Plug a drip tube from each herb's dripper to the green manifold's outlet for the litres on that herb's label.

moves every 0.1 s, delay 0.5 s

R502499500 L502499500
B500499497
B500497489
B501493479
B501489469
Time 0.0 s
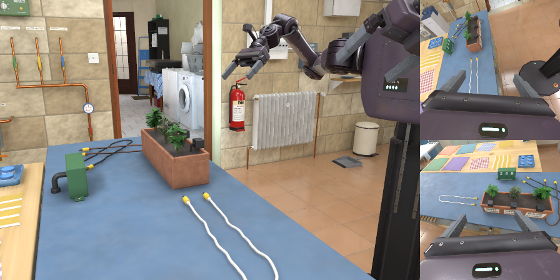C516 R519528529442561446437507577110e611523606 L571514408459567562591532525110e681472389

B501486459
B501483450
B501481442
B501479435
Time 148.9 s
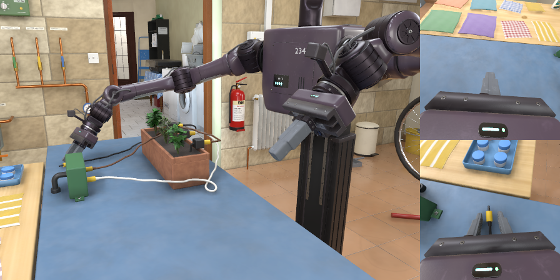C516 R371603524451575455432500573034e471536588 L525547378430564468459500591000e648507413

hold
hold
hold
hold
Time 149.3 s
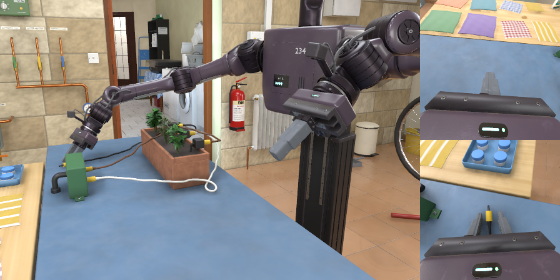C516 R371603525451575455432500573034e471536588 L525547378430564468459500591000e648507413

hold
hold
hold
R502498500
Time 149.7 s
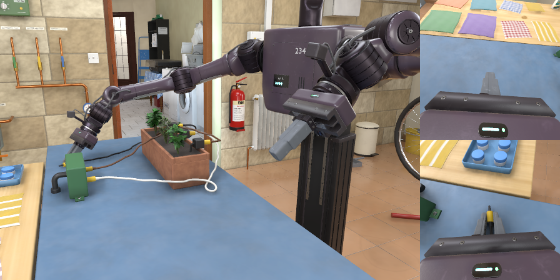C516 R371603525451575455432500573013e471536588 L525547378430564468459500591000e648507413

R502494500
R501488501
R501477501
R501470500
R502472499
R501480500
R501489500
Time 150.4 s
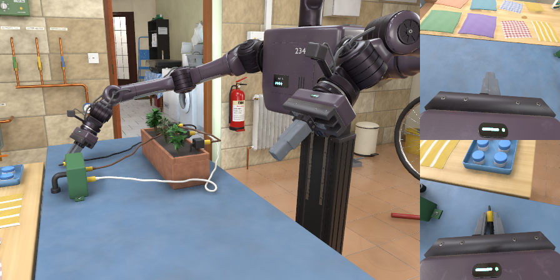C516 R371601525451575455432500573013e471535589 L525547378430564468459500591000e648507413

hold
hold
hold
hold
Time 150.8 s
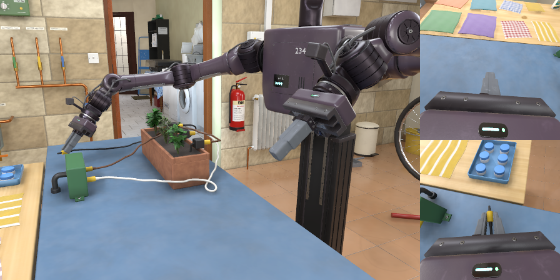C516 R371590524451575455432500573013e471531591 L526547378430564468459500591000e648507413

hold
R502499500
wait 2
R504495498499501500500
R507491495499502501500
R511485492500503501500
R516481487500503500500
R523478480500504500500
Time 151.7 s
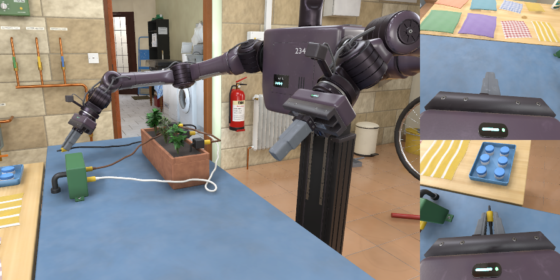C516 R371589524451575455432500573013e471531591 L525547378430564468459500591000e648507413

R529480475500506500500
R533485471500507500500
R535490469500506500500
R537495467500506500500
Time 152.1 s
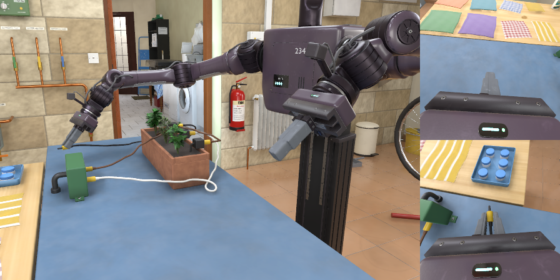C516 R373586522450574456434500575013e472531593 L525547378430564468459500591000e648507413

R537498466500507500500
R536501468500507500500
R533501471500506500500
R529502474500506500500
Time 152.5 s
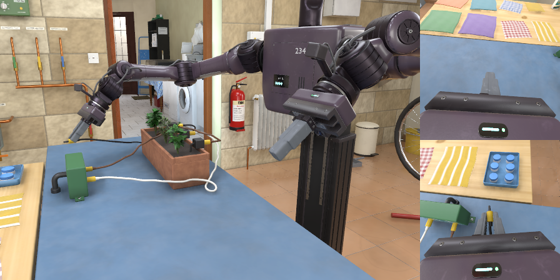C516 R387577510446574461442500581013e472530595 L526547378430564468459500591000e648507413

R526503477500506500500
R521504482500505500500
R516503486500504500500
R511501491500503500500
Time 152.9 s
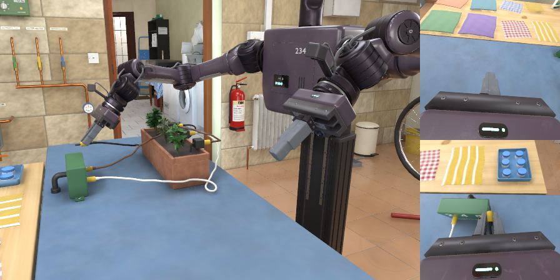C516 R401577497442574466449500586013e471533590 L526547378430564468459500591000e648507413

R507500495500502500500
hold
hold
hold
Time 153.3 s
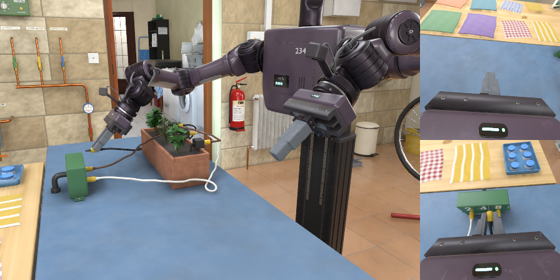C516 R413579486439574471458500591013e470538580 L526547377430564468459500591000e648507413

hold
hold
R500500502
hold
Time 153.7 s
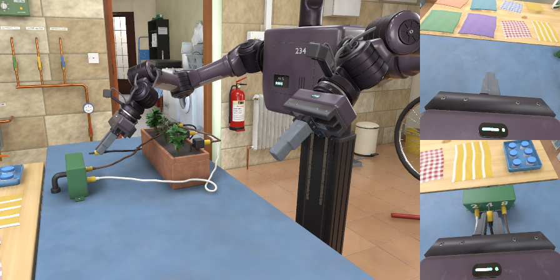C516 R415579484438574473460500592013e470539577 L526547377430564468459500591000e648507413

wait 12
R500511500
R499523499
R499529499
R499528499
R498522500
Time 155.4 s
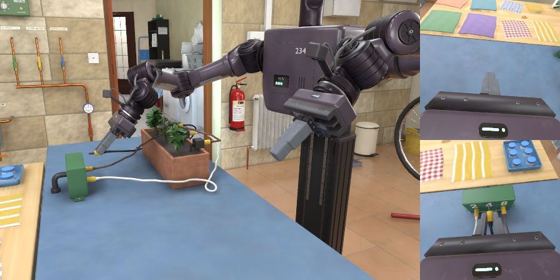C516 R415579484438574473460500592013e470539578 L526547378430564468459500591000e648507413

R498515500
R496506499
R495501498
R494499497
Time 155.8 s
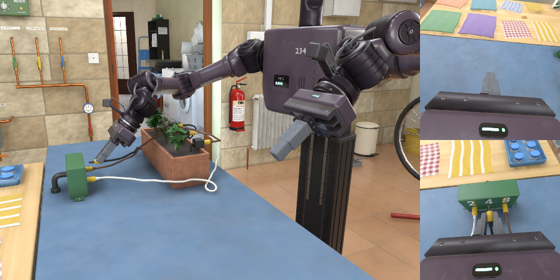C516 R414590483439574473460500592013e471542579 L526547377430564468459500591000e648507413

R494499497
R493499497
R492499497
R491499496
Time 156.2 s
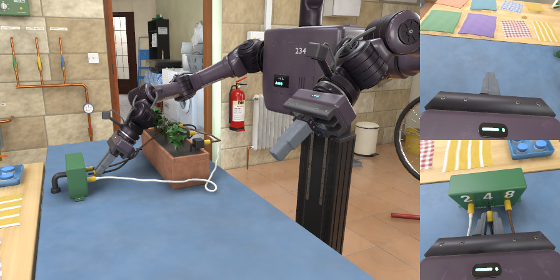C516 R412595482438574473460500592013e471542578 L526547378430564468459500591000e648507413

R491499496
R489499496
R488499495
R491499496
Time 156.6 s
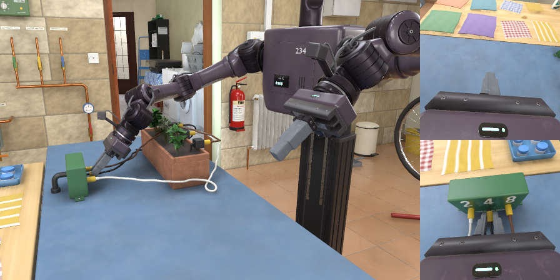C516 R410595481439574473460500592013e471542576 L526547378430564468459500591000e648507413

hold
hold
R492499497
R496499499
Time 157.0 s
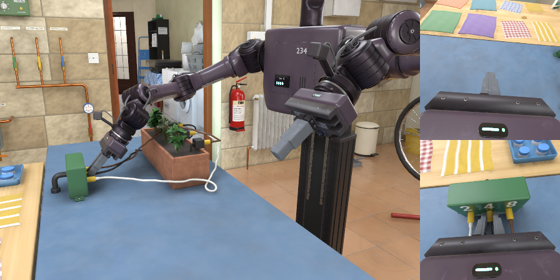C516 R408595480439575474459499591014e471542574 L526547378430564468459500591000e648507413

R500499501
R501499500
hold
R500499500
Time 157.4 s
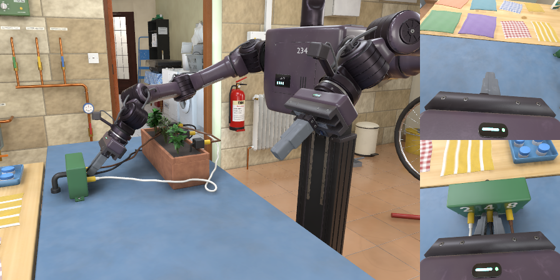C516 R408595480440575474459499591013e471542573 L526547378430564468459500591000e647507413

hold
R500499500499500500521 L501499501500500500534
hold
L500499501
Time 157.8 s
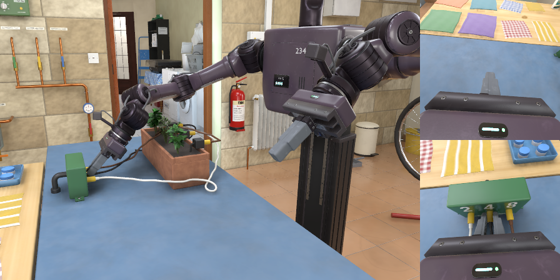C516 R408595480439574474460500592013e470542575 L525547377430564468459500591000e648507413

hold
hold
hold
hold
hold
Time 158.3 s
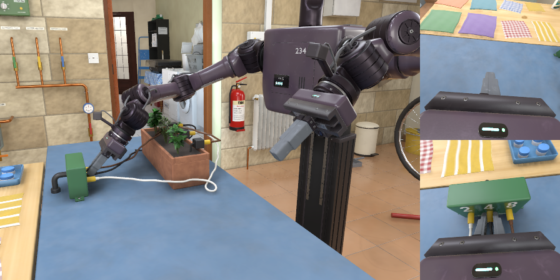C516 R408595480439574473460500592013e471542575 L526547378430564468459500591000e648507413

R501498501
R502494502
R503488502
R504478503
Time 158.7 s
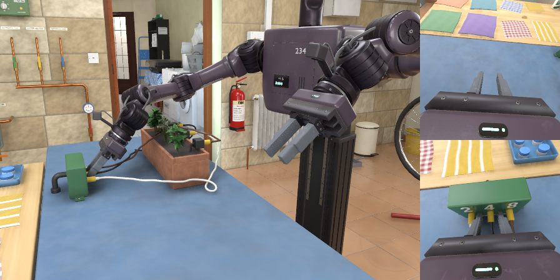C516 R408595480439574473460500592034e471542575 L526547377430564468459500591034e648507413

R507469504
R508459506
R507452507
R505449507
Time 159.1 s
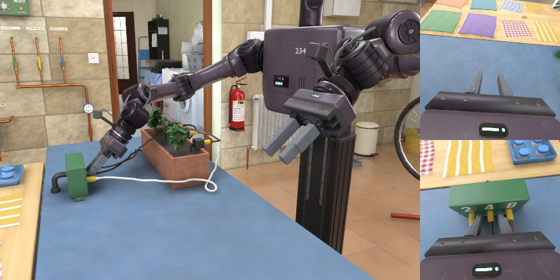C516 R408593480439574473460500592034e470541576 L526547378430564468459500591034e648507413

R504450508
R502456508e492476493
R500464507e492473497
R499474506e494477499
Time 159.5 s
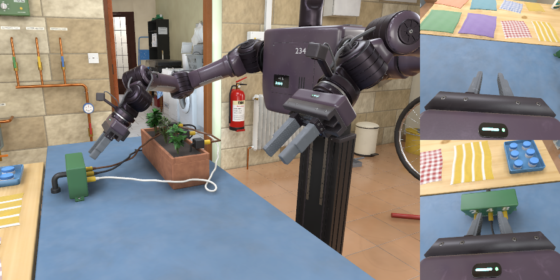C516 R411578482439574472460501592034e470539576 L526547378430564468459500591034e648507413

R500484504e496484500
Re498491500
R501498501
R501499501
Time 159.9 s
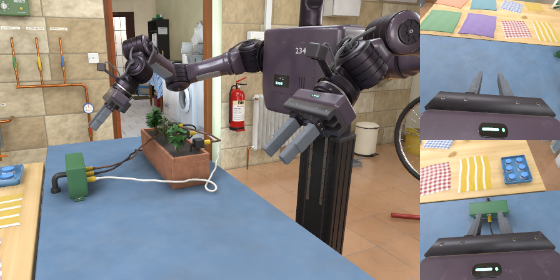C516 R412557485438574472460501592034e466528574 L526547377430564468459500591034e648507413

hold
hold
hold
hold
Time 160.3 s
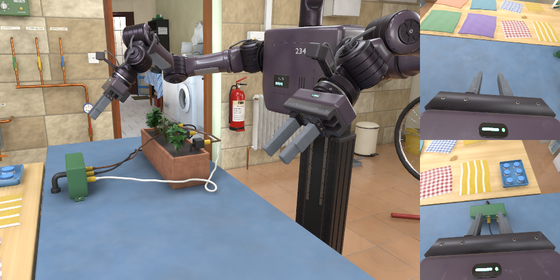C516 R412553486439574473460500592034e465524574 L526547378430564468459500591034e648507413

L502499501
hold
hold
hold
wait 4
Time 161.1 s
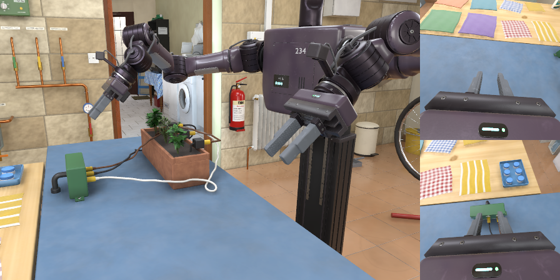C516 R412553486439574473460500592034e465524574 L526547377430564468459500591034e648507414

hold
hold
hold
hold
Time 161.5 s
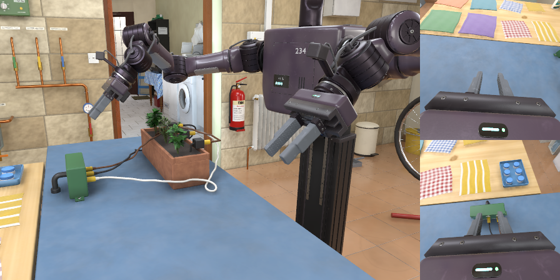C516 R412553486439574473460500592034e465524574 L526547378430564468459500591034e648507414

hold
hold
hold
hold
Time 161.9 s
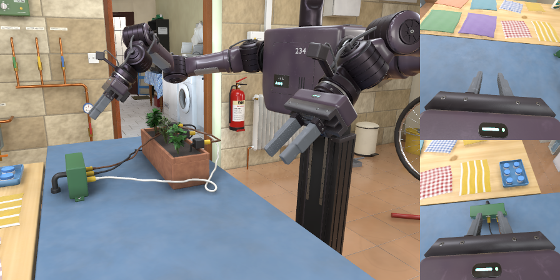C516 R412553486439574473460500592034e465524574 L526547377430564468459500591034e648507414

done
